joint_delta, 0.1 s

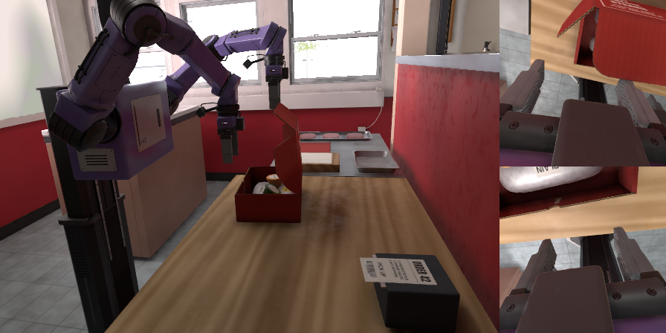R joints 142 7 56 111 -23 -68 91, 366 19 999, -1 1 -100, 1 -100 -1, 77. L joints 141 39 56 95 -17 -109 80, 490 195 1130, -1 0 -100, 1 -100 0, 94. Torso joints 732. Base. Camera 603 -975 1264, -17 94 -29, 99 16 -6

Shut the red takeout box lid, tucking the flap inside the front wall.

R453486479434480488471500 L448433509362511476453500
